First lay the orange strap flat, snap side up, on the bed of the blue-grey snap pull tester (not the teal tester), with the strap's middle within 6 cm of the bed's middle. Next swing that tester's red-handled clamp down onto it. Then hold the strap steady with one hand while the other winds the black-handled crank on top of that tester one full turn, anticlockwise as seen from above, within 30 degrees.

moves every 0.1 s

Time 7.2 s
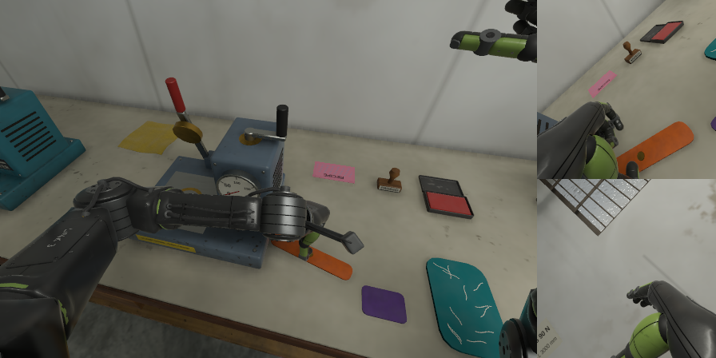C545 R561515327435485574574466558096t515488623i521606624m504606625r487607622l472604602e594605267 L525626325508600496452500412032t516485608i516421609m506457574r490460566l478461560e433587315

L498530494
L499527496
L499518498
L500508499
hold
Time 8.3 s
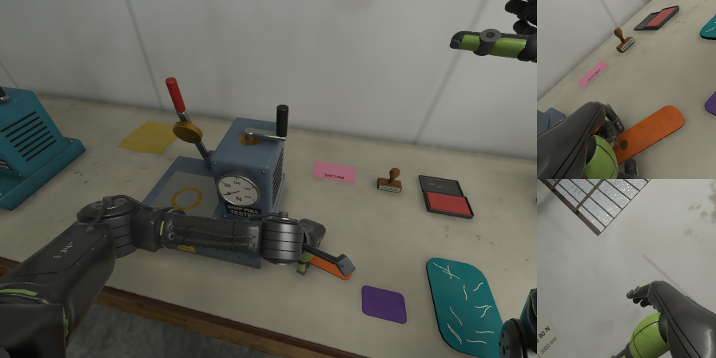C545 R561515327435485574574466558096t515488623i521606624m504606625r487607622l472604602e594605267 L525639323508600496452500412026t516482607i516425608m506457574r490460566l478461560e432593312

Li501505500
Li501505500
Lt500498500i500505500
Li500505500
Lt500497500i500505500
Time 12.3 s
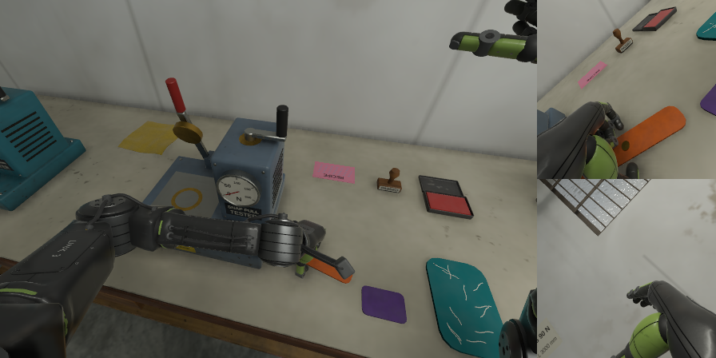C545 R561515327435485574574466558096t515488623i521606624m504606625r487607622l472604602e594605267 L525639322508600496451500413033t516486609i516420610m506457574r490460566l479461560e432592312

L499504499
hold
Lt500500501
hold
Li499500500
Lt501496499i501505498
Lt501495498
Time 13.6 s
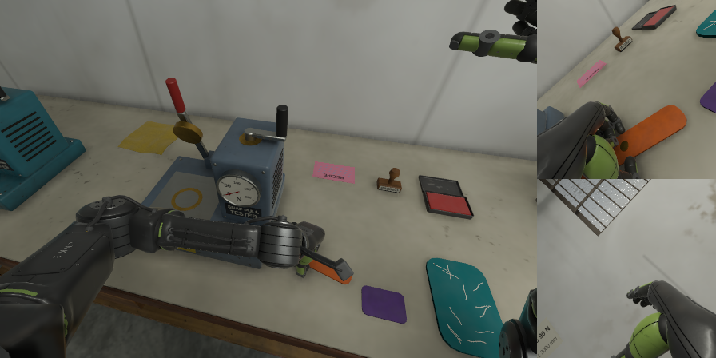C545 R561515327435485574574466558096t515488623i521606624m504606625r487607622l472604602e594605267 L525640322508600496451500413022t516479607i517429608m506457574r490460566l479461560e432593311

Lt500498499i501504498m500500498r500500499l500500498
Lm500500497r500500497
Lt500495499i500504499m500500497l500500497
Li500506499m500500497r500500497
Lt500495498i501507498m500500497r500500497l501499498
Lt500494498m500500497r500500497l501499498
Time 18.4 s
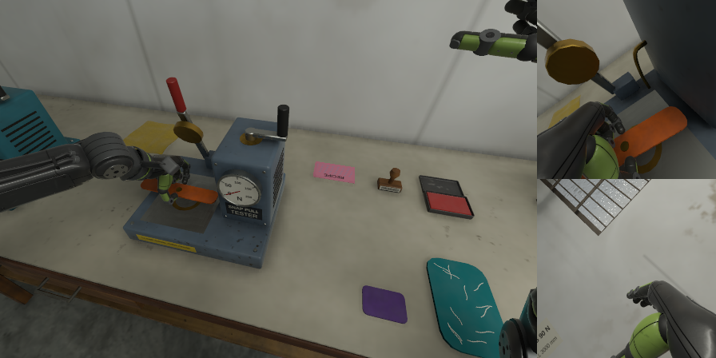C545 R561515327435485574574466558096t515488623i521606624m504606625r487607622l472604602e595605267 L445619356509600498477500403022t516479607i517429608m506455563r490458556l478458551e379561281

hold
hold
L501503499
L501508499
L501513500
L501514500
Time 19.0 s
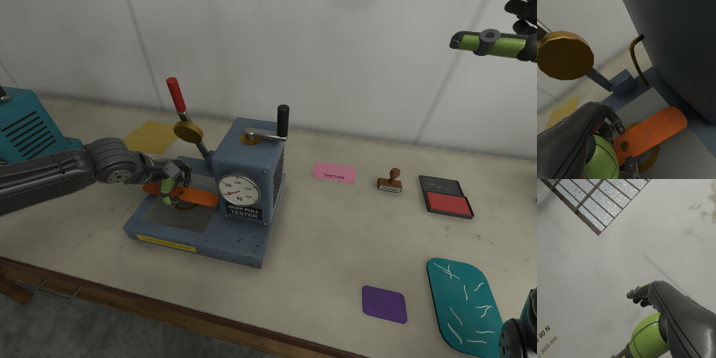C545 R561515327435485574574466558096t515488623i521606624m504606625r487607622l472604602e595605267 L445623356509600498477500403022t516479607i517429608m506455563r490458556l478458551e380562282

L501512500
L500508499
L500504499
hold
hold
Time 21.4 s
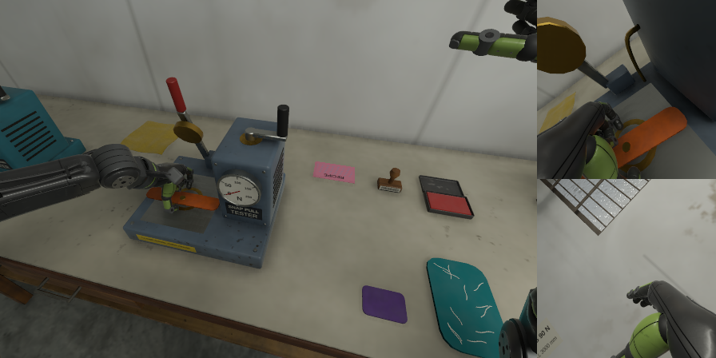C545 R561515327435485574574466558096t515488623i521606624m504606625r487607622l472604602e595605267 L445625357508600498477500403039t515491611i515420609m506456574r490460564l478461558e380563282

L501479499t501496498
L501482499t501494497
L501489498
hold
hold
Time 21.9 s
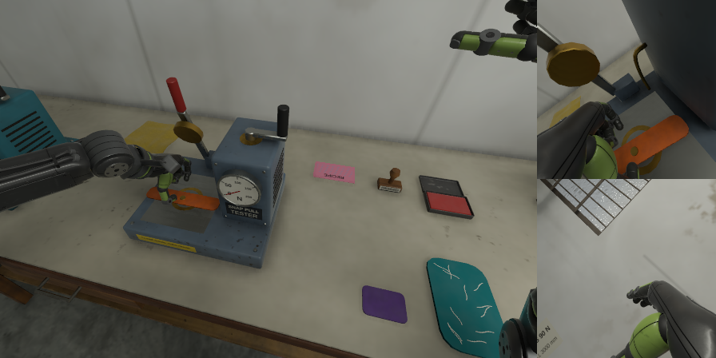C545 R561515327435485574574466558096t515488623i521606624m504606625r487607622l472604602e595605267 L446618356508600498477500403033t516486608i515420609m506456574r490460566l478461560e380562282

hold
Lt500500501i500499502m500500501
Lt501504507i500494509m499499511r500501505l501500501
Lt503512513i502484514m498490532r499499525l502503512
Lt501521513i504479512m498461547r497474550l499490537
Lt497521507i505484506m498441538r497446549l495458546
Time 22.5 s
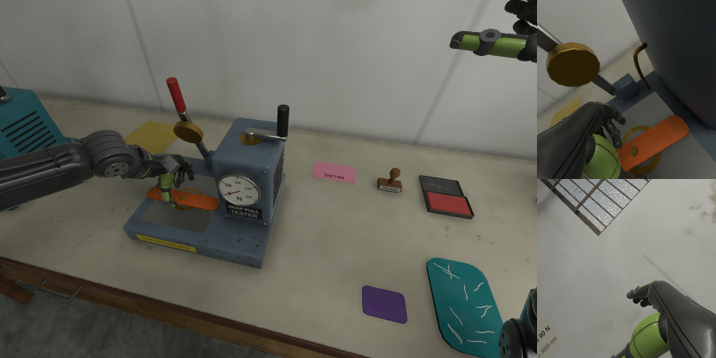C545 R561515327435485574574466558096t515488623i521606624m504606625r487607622l472604602e595605267 L446618356509600498477500403070t517502623i518400624m504435616r489451605l479461586e380562282

Lt500514502m499448518r498436529l492433528
Lt500506501i502497500m500476503l493445506
Lt500502500m500490499r501483499l498474494
Lt498501500m500496500r500493499l500492496
hold
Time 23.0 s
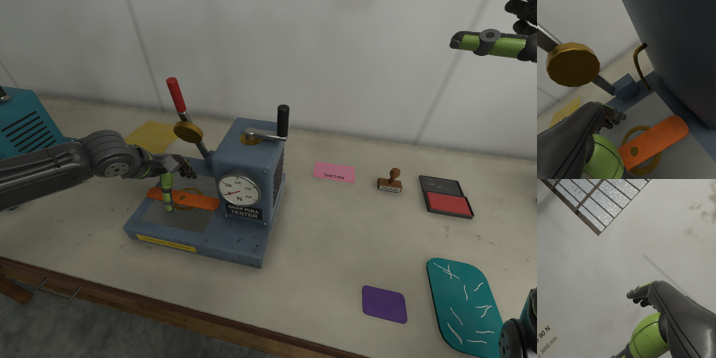C545 R561515327435485574574466558096t515488623i521606624m504606625r487607622l472604602e595605267 L446618356509600498477500403096t515512623i521395624m504394625r488395622l472397603e380562282

hold
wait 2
Ri501500500r500492501l500499501
Ri502500500m501500500r500462496l502480507
Rm502500500r502437471l505448498
Rm502500500r502446450l507437471
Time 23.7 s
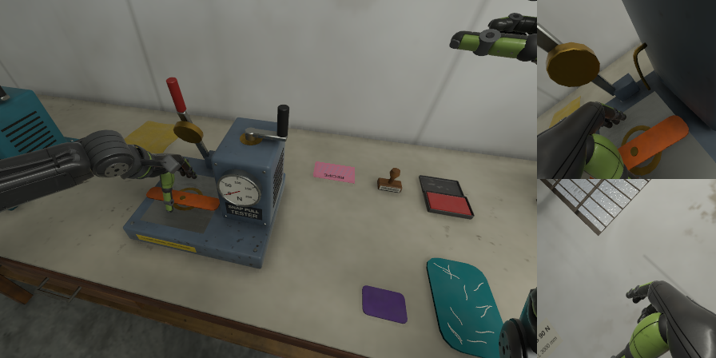C545 R561515327435485574574466558096t515488623i523605624m505606625r487567616l474581609e595605267 L446618356509600498477500403096t515512623i521395625m503393625r487393622l472396602e380562282

Ri501500500r502473451l505458452
Rr501495472
Rl500500482
hold
R499501500500499500500t500511501i500485501m500488500r500500499l501500498 L500495497500502501500t500484501i500512501m501512500r500512500l500509505
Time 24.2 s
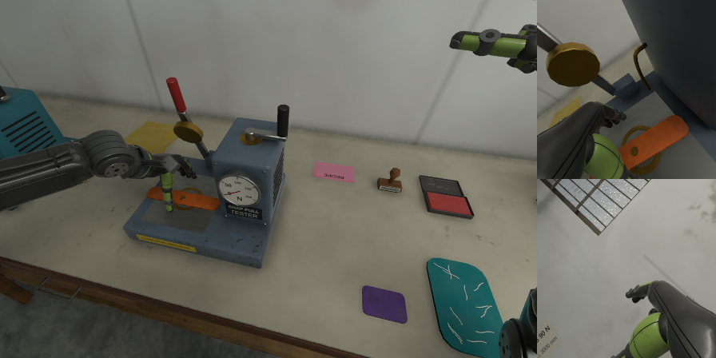C545 R561515327435485574574466558096t515488623i524605624m506606625r490540567l478538561e595605267 L446618356509600498477500403096t515512623i521395625m503393625r487393622l472396602e380562282

R496505503499498499500t500512501r500500499 L499490492501506502500
R492510507497496497500t500513501i500487500m500488500 L497482486504512503500t500486500i500512500m500512500r500511500l500509504
R488514511495494495500t500512500i500490500m500488500 L496474479506518505500t500489500i500510500m500512500r500511500l501510503
R483519513493492494500t500513500i500488500m500488500 L498467477507522507500t500487500i500511500m500512500r500511500l500509502
R479524515491490493500t500512500i500488500m500488500 L500461479509525508500t500487500i500511500m500512500r500511500l500512502
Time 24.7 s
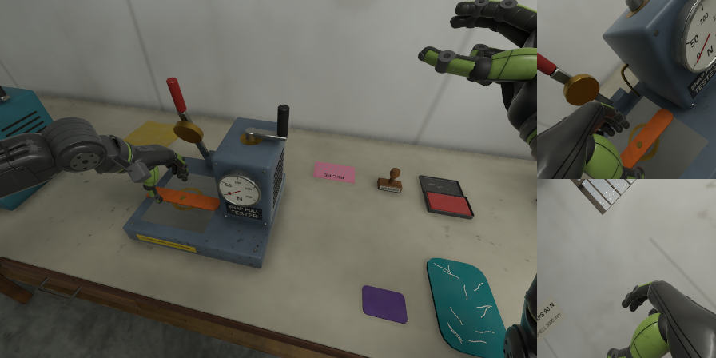C545 R554522332427495569566465567063t515507624i524584626m506587625r490540566l479539560e596605266 L444607349501600505452505413062t515490624i520414626m504413625r487412622l473411608e376557273

R478526517490489492500t500511500i500495500m500489500 L503458485511526508500t500495500i501510500m500512500r500512500l500507501
R477527517489489491500t500503500i500496500m500495500 L507456494512526508500t500498500i501504500m500505500r500505500l500506500
R476528516487489492500t500502500m500495500 L510456501513526508500t500498500i500504500m500505500r500505500l500504500
R475528516487490492500t500499500i500499500m500499500 L511456505514525507500t500494499i500503499m500501499r500503500
R474527515487490491500t500506499i500497499m500496499r500500499l500500499 L510457507516524507500t500498500i500502500m500502500l500502500
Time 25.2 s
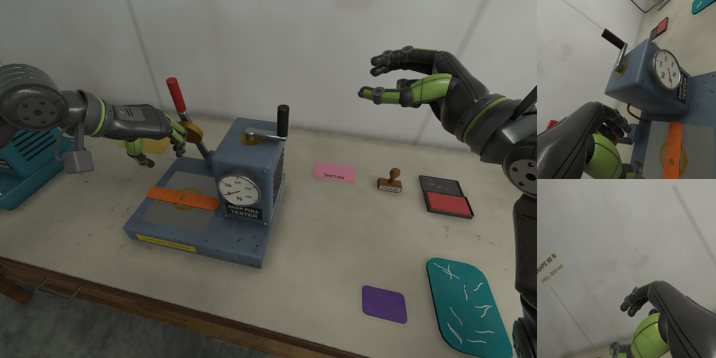C545 R538541342416524548543475587046t515515624i524576626m506576625r490540566l479539560e598601268 L448581348495594534413512453041t515481624i521425625m504424625r487423622l472421609e375554271

R473526513486491491500t500503500i500499500m500499500 L508459509517524507500t500495500i500504500m500502500
R473526512486492491500t500506499i500497499m500497499 L506460511518523507500t500502500i500499500m500501500
R472526511486493492500t500499500i500501500m500501500 L504462513519522506500i500499500
R473524510487494492500t500499500r500500501 L501464515520522506500t500503500
R477518508489495493500 L499469515521521506500
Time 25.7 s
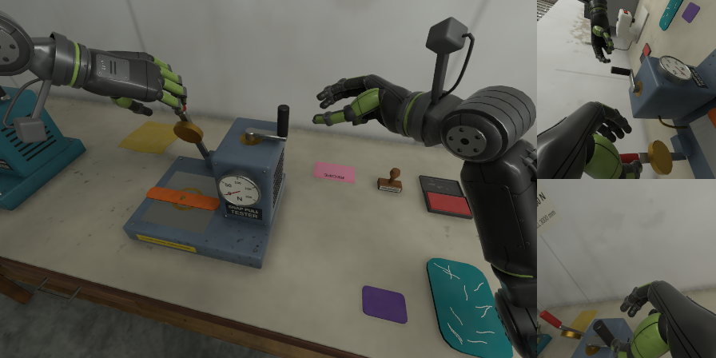C545 R523556348416547527527493596041t515519624i524575625m506575625r490540566l479539559e594595276 L450560357506576565400509499042t515482624i521425625m504425625r487424622l472422609e377554277

R481512505491496495500 L498474515521519505500e503498504
R487508502494497496500 L499482515519517505500e503499504
R493504500 L502492518515513504500e505501507
R498501500499500499500 L505506521508507502500e506504513
L506511520e507505513
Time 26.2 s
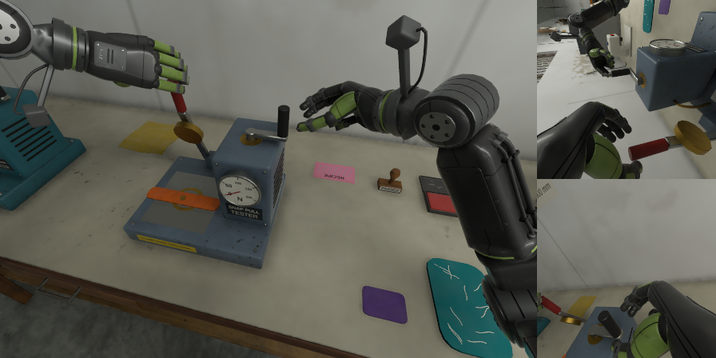C545 R518560350418553520523500597042t515518624i524575625m506575625r490540566l479539559e590592281 L451556368519558579403500523042t515482624i521425625m504425625r487424622l472422609e379554281

L505511516501500500500e505503511
L503506509
L501501502
hold
hold
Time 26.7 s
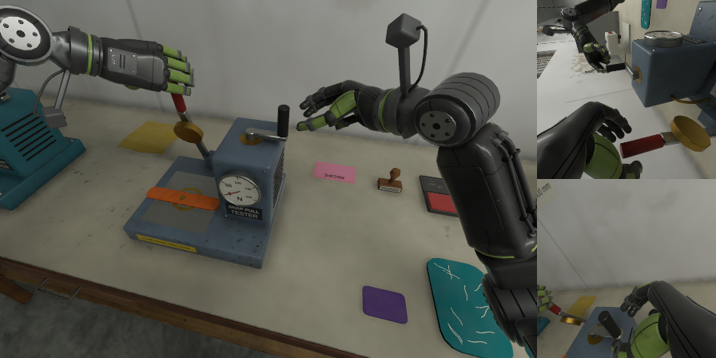C545 R518559349418553520523500597042t515518624i524575625m506575625r490540566l479539559e590591281 L452558372519557580403500523042t515482624i521425625m504425625r487424622l472422609e381555284

hold
hold
hold
R502498498
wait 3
Lt500488500i500512500m500511500r500513500l500512500
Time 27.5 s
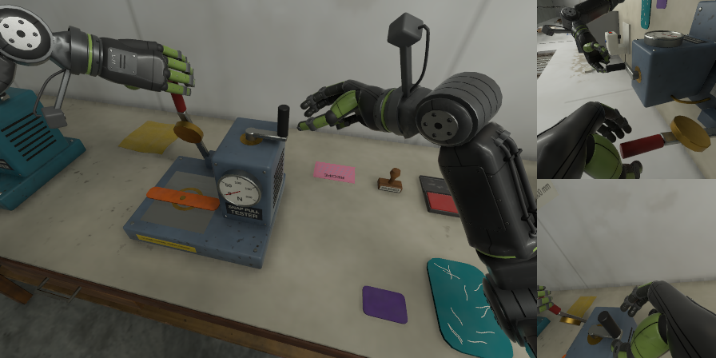C545 R518559349418553520523500597042t515518624i524575625m506575625r490540566l479539559e590591281 L452558372519557580403500523042t515482624i521425625m504425625r487424622l472422609e381555284

hold
Lt500489500i500512500m500511500r500508499l500511500
Lt500497500r500504499
Lt500498499i500502499m500499500r500504500l500504500
Lt501491497i500504498m500500499
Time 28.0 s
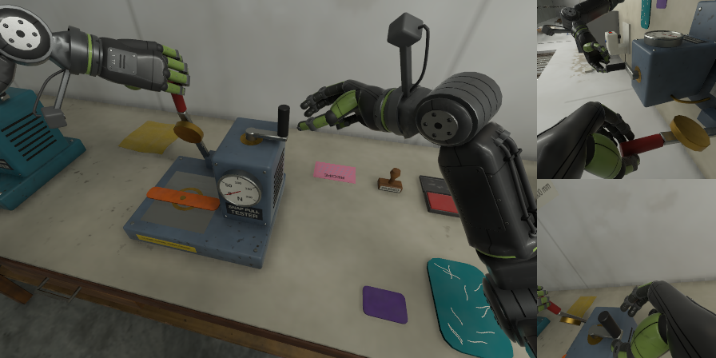C545 R518559349418553520523500597042t515518624i524575625m506575625r490540566l479539559e590591281 L452558372519557580403500523020t515472624i521438625m504437625r487437621l472436609e381555284

Lt501489497i499504498
Lt501492498i500502499
Lt501488497i500504499m500501500
Lt501486496i500506498m500502500
Lt501485495i499507498m500502499
Lt501484494i499508497m500502499
Lt501482494i499510497m500504499r500503500l500503500
Lt501483495
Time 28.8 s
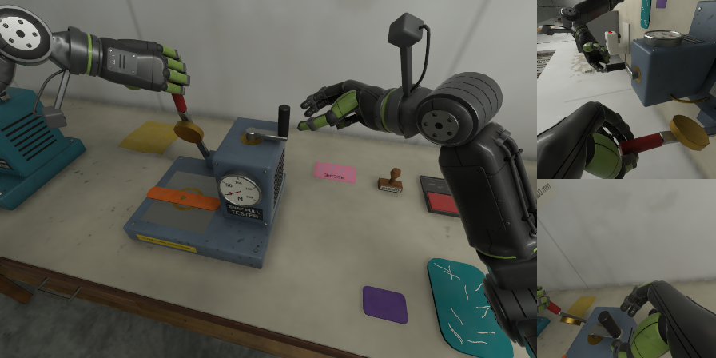C545 R518559349418553520523500597042t515518624i524575625m506575625r490540566l479539559e591591281 L452558372519557580403500523015t516468623i521440624m504438624r487441622l472439609e381555284

L502500495t501484495
L500502488t501484495i500509497
L497507479t501487496i500507498m500503499
L494512469t500490498m500505499r500503499l501501500
L491519463t499509503i501491503m500498501r500496499l501495500
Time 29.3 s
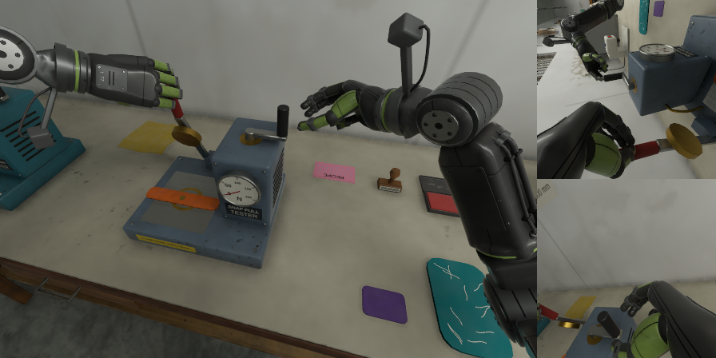C545 R518559349418553520523500597042t515518624i524575625m506575625r490540566l479539559e590591281 L449562362519557580403500523000t516458621i521446623m504442624r487442622l472441609e376554276

L489525461t499510504m500497502r501495499
R500499499 L489530462r501494500
L490532462r501498500
L492534464t500501500
L494535468r500501500
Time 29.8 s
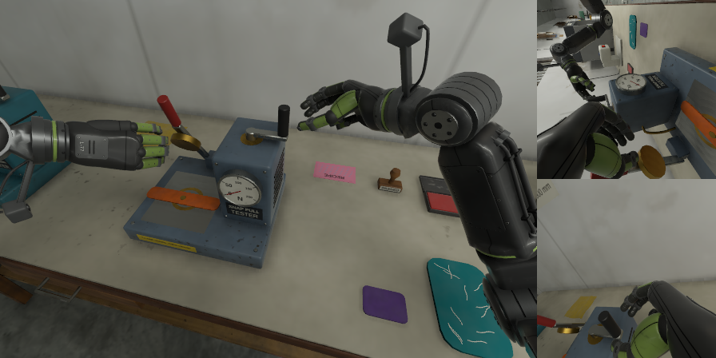C545 R518559349418553520523500597042t515518624i524575625m506575625r490540566l479539559e590591281 L444580342519557580403500523015t515468625i521438625m504438626r488437621l473436609e371549251

L497523480
L499507493
hold
L501499500500500500500t500501500i500499500m500498500r500499500l500499500
L502496501t500513500i500487500m500488500r500487500l500487500
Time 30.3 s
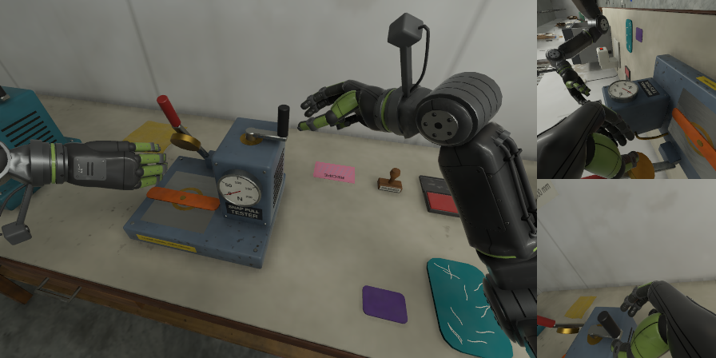C545 R518559350418553520524500597042t515518624i524575625m506575625r490540566l479539559e590591281 L443584339519557580403501523017t515469624i521438625m504437626r488437621l473435609e370547246

L502491503t500514500i500486500m500488499l500486500
L503484507m500488500
L504478511m500494500r500495500
L504473514
L504470516
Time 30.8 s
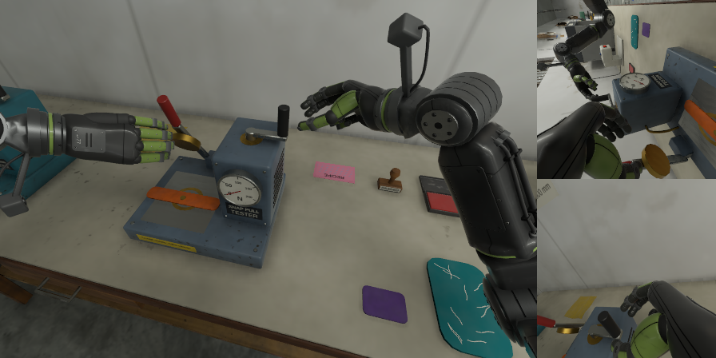C545 R518559350418553520524500597042t515518624i524575625m506575625r490540566l479539559e590591281 L445574345519557580403500523044t515482624i521424625m504424625r488423622l473422609e371549252

L505470518
L506473519500500501500
L506479520
L506486522
L506493521
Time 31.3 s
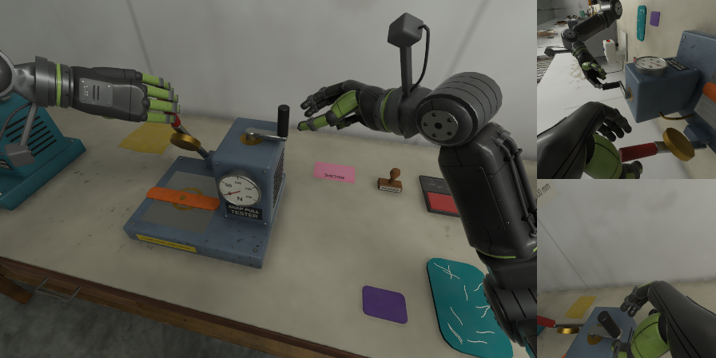C545 R518559349418553520524500597042t515518624i524575625m506575625r490540566l479539559e590591281 L447563357519558579403500523044t515482624i521424625m504423625r488423622l473422609e373553267

L506497519
L505499516
L505500512
L503499507
L502499502
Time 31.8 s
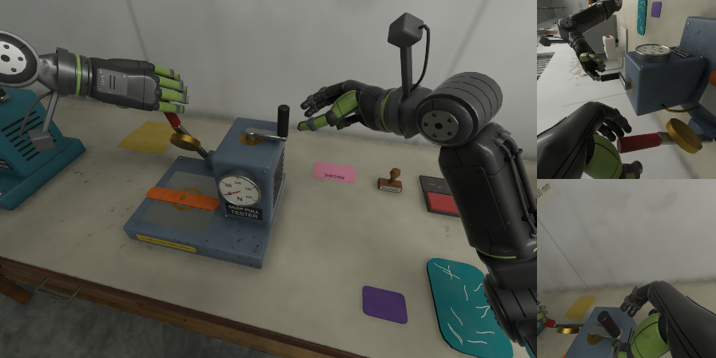C545 R518559349418553520524500597042t515518624i524575625m506575625r490540566l479539559e590591281 L449563364519558580403500523044t515482624i521424625m504424625r488423622l473422609e376555275

hold
hold
Lt500497500i500501500m500501500r500501500
Lt500494500i500504500m500505500r500505500l500504500
Lt500494500
Lt500495500i500504500m500505500r500505500l500504500
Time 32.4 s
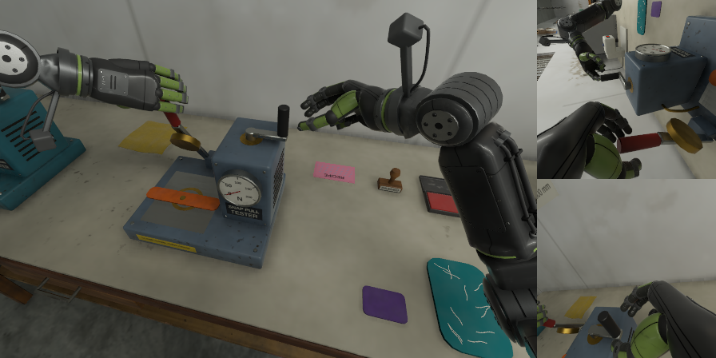C545 R518559349418553520524500597042t515518624i524575625m506575625r490540566l479539559e590591281 L449563364519558580403500523036t515478624i521427625m504427625r488427622l473425609e377556276

Lt500496500i500504500m500505500r500505500l500504500
Lt500496500i500504500m500505500r500505500l500504500
Lt500496500i500504500m500505500r500505500l500504500
Lt500496500i500504500m500505500r500505500l500505500
Lt500496500i500504500m500505500r500505500l500505500
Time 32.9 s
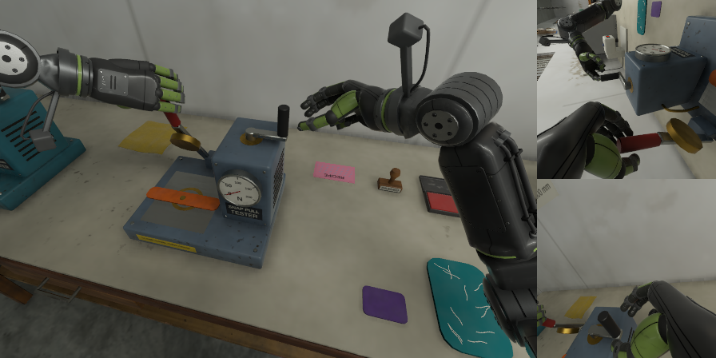C545 R518559349418553520524500597042t515518624i524575625m506575625r490540566l479539559e590591281 L449563364519557580403500523025t515472624i521433625m504434625r488433622l473430609e377556276

Lt500496500i500504500m500505500r500505500l500505500
Lt500496500i500504500m500505500r500505500l500505500
Lt500496500i500504500m500505500r500505500l500505500
Lt500496500i499500500m500505500r500505500l500505500
Lt500501500m500505500r500505500l500506500
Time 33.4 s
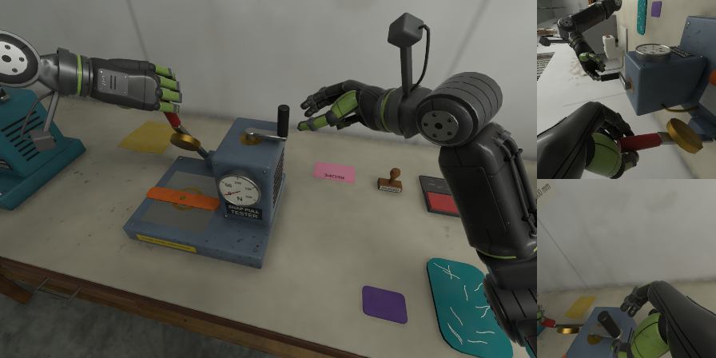C545 R518559349418553520524500597042t515518624i524575625m506575625r490540566l479539559e590591281 L449563364519557580403500523013t515468625i521437626m504442626r488442622l472439609e377556276

Li500499500m500506500r500505500l500506500
Lm500506500r500505500l500506500
Lt501491498i500504499m500501499r500501500l500502500
Lt502478493i499511497m500502497
Lt503469487i499516494m500505496
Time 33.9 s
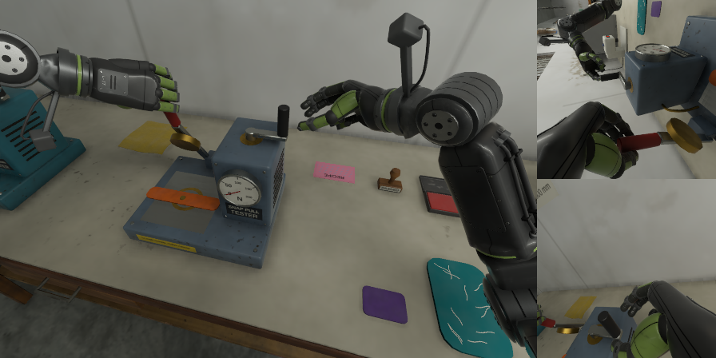C545 R518559349418553520523500597042t515518624i524575625m506575625r490540566l479539559e590591281 L449563364519557580403500523008t515465624i521437625m504448624r488446622l472445609e377556276

Lt503472488m500505497
Lt503472487i500518493r500501500
Lt503474488
L503498497t503473488i499520493m501501500l500501500
Li499510496m501503499r500501500
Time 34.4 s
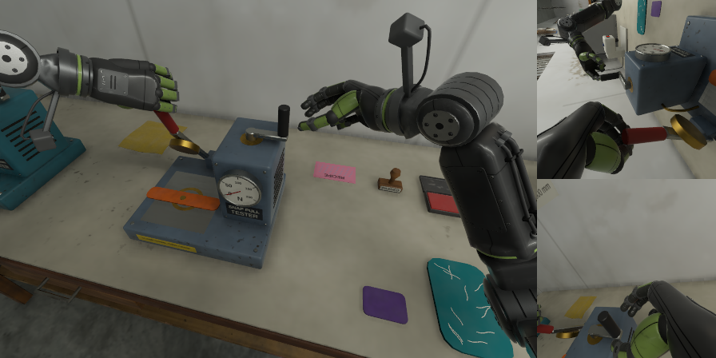C545 R518559349418553520524500597042t515518624i524575625m506575625r490540566l479539559e591591281 L449563364519557580403500523000t516452620i522444623m504452622r488447622l472444609e377556276

Lr500501500
Li499512496r500502500l500502500
L500501495
L499503490
L498506485m500505498
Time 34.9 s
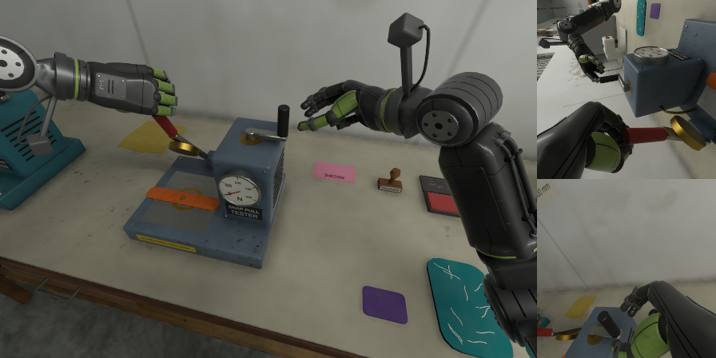C545 R518559349418553520523500597042t515518624i524575625m506575625r490540566l479539559e590591281 L449565362519557580403500523000t516451620i521443624m505451623r488449622l472447609e376555274

L496510480t501491496i500508497m500502500
L495515475t500499500i500503499m500500501
L496514479t499507503i500499501m500498502
L498507489t499508502i500498501r500501500
Lt499506502l500501500
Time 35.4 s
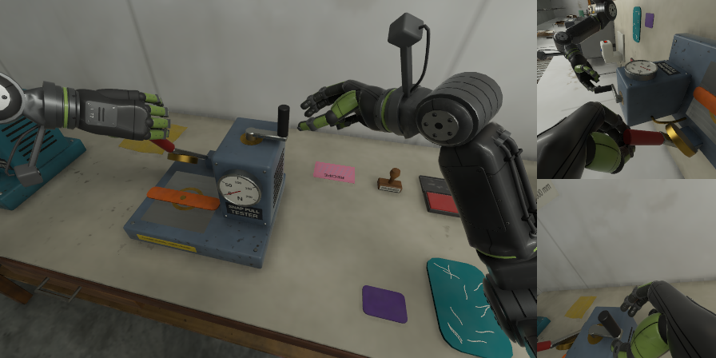C545 R518559349418553520523500597042t515518624i524575625m506575625r490540566l479539559e590591281 L447571354519557580403500523000t516457622i521442625m504450625r488449622l472447609e372552263

Lr499500500l501500500
L500500497t500492497i500505498m500502499
L499504492t499501501i500504500m500500501r500499500
L498510487t499501502
L496516482i500497501
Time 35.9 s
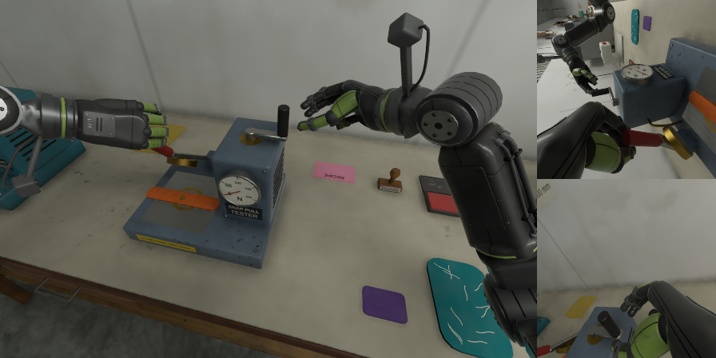C545 R518559349418553520523500597042t515518624i524575625m506575625r490540566l479539559e590591281 L446574350519557580403500523000t515459624i521444626m504450626r488449622l473447609e371550259

L494521479t500498501
L494528477t501492497i499506498m500504498r500504500l500504500
L494532476t502480491i499515495m500506496r500501500l499500500
L495534478500501500500t504473485i499520493m500508495
L496534481i499517493r500498500
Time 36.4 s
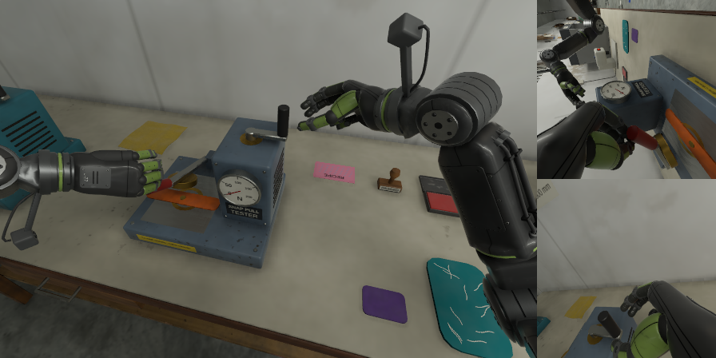C545 R518559350418553520523500597042t515518624i524575625m506575625r490540566l479539559e590591281 L442591338519557580403500523000t516450621i524446625m504453624r488450622l472448609e370546247

L496534484t503478488l500499500
L497530488t502487494i496512495m501503499
L499523492t501496498i498507497m501501500
L500519494t500504501i499503499m501498501
L500516495t499508501i499501500m500497501
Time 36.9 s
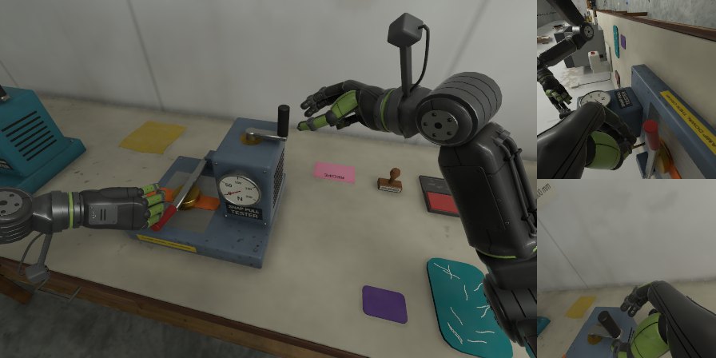C545 R518559350418553520523500597042t515518624i524575625m506575625r490540566l479539559e590591281 L441606333519557580403500524000t515451621i523445626m504453624r487449622l472447609e370549244

L500513496
L500511497
L500509498e499506500
L501504498e500505500
Li501501500e500502500
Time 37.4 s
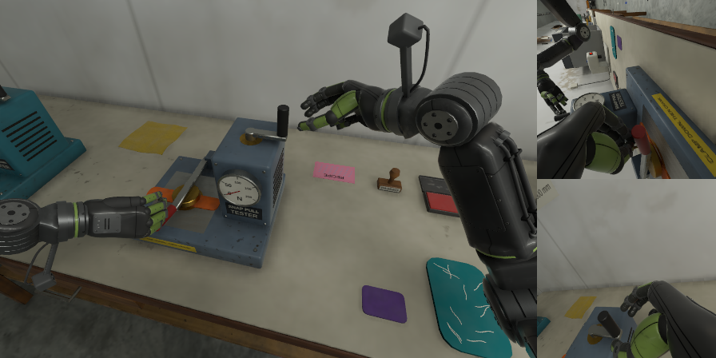C545 R518559350418553520524500597042t515518624i524575625m506575625r490540566l479539559e590592281 L441610333519557580403500523000t515454620i521445626m504453623r487449622l472447609e370552245

hold
hold
R496502502 L498497499t499505501
R490505505 L494491501498499500500
R486507507 L486490507497496499500
R484508508 L478492514495492498500
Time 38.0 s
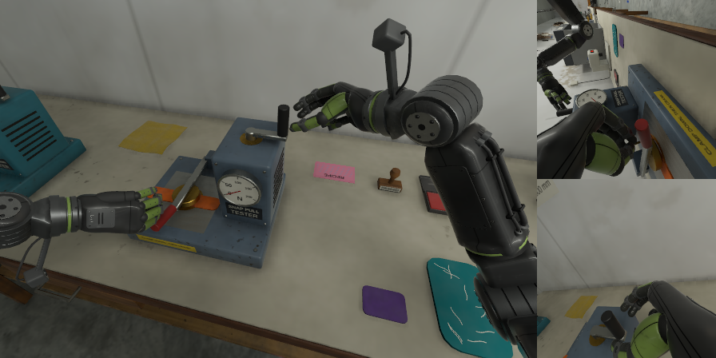C545 R515561351418553520523500597042t515518624i524575625m506575625r490540566l479539559e587592282 L439608333519558579402501522000t515456621i522445626m504452624r487449622l472447609e370551243

R483506506e493497505 L473495519494490497500t499502501
R483504505e498491506 L472499523493489496500t499496500i499503499m500501500
R484502504e501488506 L479505528493488496500t498506502i499503500m500499501
R484502503e501488506 L488511532493488496500t499505502
R486501503e499490506 L497513532494490497500t499504501
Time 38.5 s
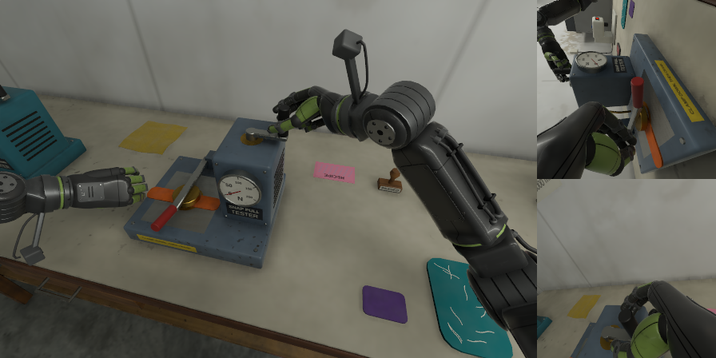C545 R504564355418553520523500597042t515518624i524575625m506575625r490540566l479539559e586588285 L425610348507568573401510499000t514460623i522448626m504450625r487449622l472447609e371551250

R489501502e497493505 L503513528495492497500t500501501
R494499500e498496503 L505509519497494498500t500499501
L504505512499496499500
Rl500500501 L502502505t501497501i500501500
Lt501496500
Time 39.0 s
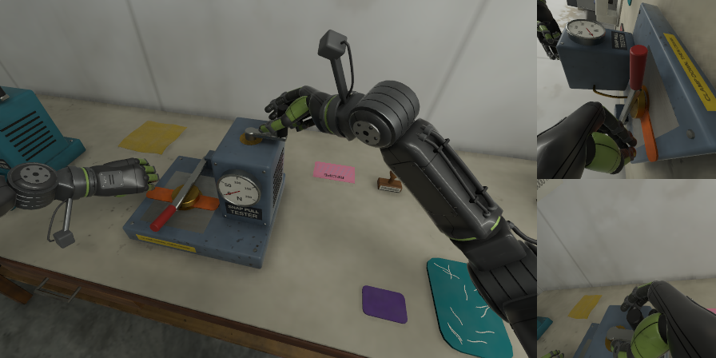C545 R501565356418553520524500597042t515518624i524575625m506575625r490540566l479539559e585586286 L425615358502572569402514489000t514461624i521449626m504450626r487449622l472447609e372554261

Rr500501501 Lt502489496i499507497m500503498
Lt503484493i499510496m501504497
Lt503481491i498512495m501506497
Lt502486494i499509496m501504498
Rr500500501 L500498499t501496498i499504498m500501499
Lt501501500i501502499m499500500
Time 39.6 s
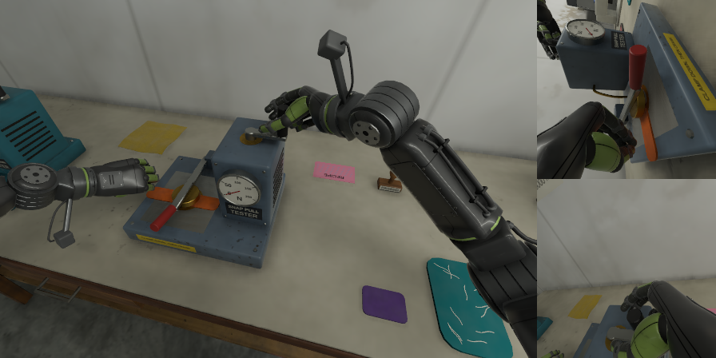C545 R501565356418553520524500597042t515518624i524575625m506575625r490541566l478539560e585586286 L425615358502572570402513489000t514456623i521449625m504450625r487449622l472447609e372554261

hold
hold
Rt500504500i500496500m500496500 L501501500
L501503501m501501500
Rt500504500m500496500 L502504502
Rt500504500i500496500m500496500 L503504502
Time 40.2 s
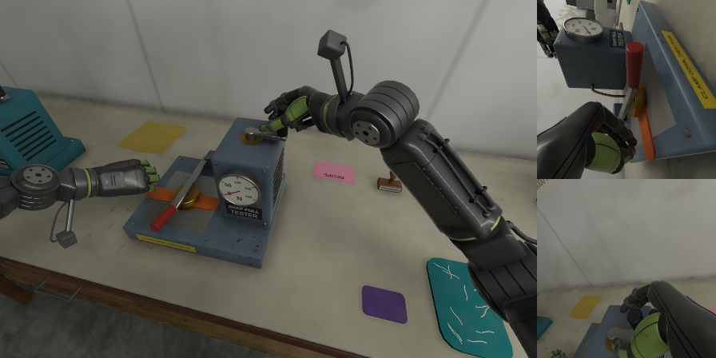C545 R501565356418553520524500597036t515521624i524572625m506572625r490541566l478539560e585586286 L425616359502572570401513489000t514458623i522449625m504450625r487449622l472447609e372555262

Rm500496500 L503505502
Rt500503500i500496500m500496500 L503505501
Rt500503500i500496500m500496500 L502505501
Rt500504500m500496500r500500501 L501504501
Ri500496500m500496500 L501504500
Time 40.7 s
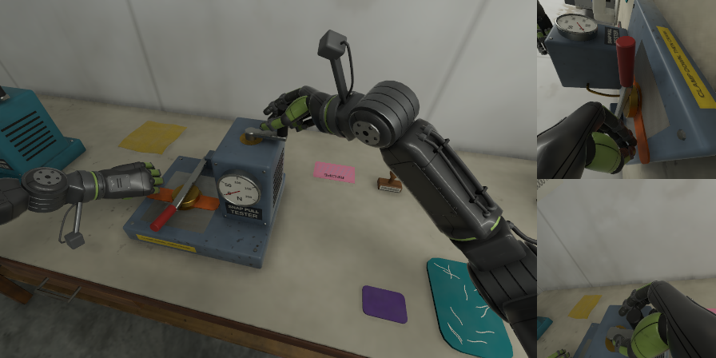C545 R501565356418553520524500597024t515526624i524566625m506565625r490541566l478539560e585586286 L426620360502572570402513489000t514459623i522449625m504450625r487449622l472447609e372556264

Rt500504500i500496500m500496500 L501503499
Rt500504500i500496500m500496500 L501502499
Rt500504500i500496500m500496500 L501502499
Rt500504500i500496500m500496500 L500503498
Rt499504500i500496500m500496500 L500504499
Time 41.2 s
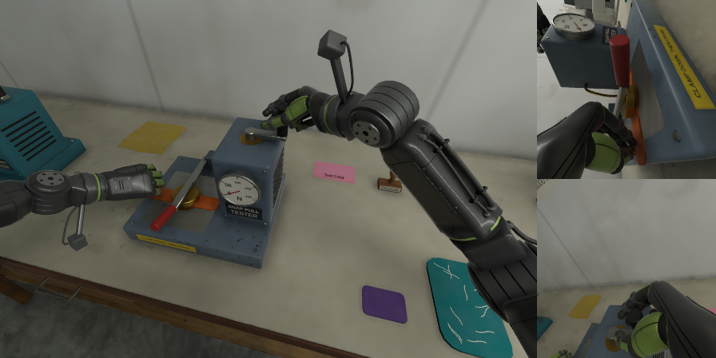C545 R501565356418553520524500597013t516532624i524560625m506559625r490541566l478539560e585586287 L427621361502571570402514489000t514459623i522450625m504450625r487449622l472447609e373556265

Rt499504500i500496500m500496500 L500505499
Rt500504500i500496500m500496500 L500506499
Rt500504500i500496500m500496500
Rt500504500i500496500m500496500 L499506499
Rt500504500i500495500m500496500
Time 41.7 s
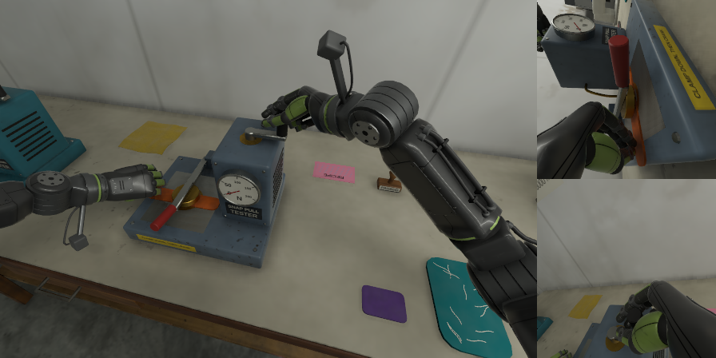C545 R501565356418553520524500597001t515538624i524554625m506553625r490541566l478539560e585586287 L427621361502571570402514489000t514459623i521451625m504451625r487449622l472447609e373556266

Rt500504500
R498499500t500502500i500499500m501500500
R499499506t501508497i499496498m500496498r500500499l500500499
R499499513t502519492i498491496m499491495r500500497l501500497
R495499521t503528486i496486494m498486492
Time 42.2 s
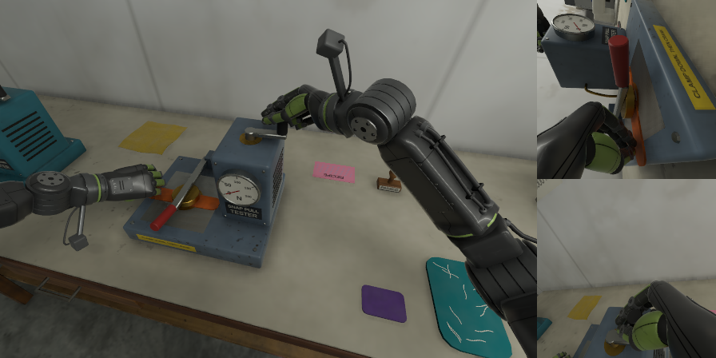C545 R501565358418553520524500597000t515541624i524550625m506550625r490541565l478539559e584585288 L427621361502571570402514489000t514459623i521450625m504451625r487449622l472447609e372556266

R490499528t502521491i497491496m499491495r500500497l501501497 Lt500498499
R481499531t502514495i498494498m500495498r500501497l501501497
R471499530t501508497i500497499m499498499
R461499522t501511495i500495498m500497498r500501498l500500498 Li500499501
R457499513t500503498i500499499m499500500r500501498l500500498e470483512
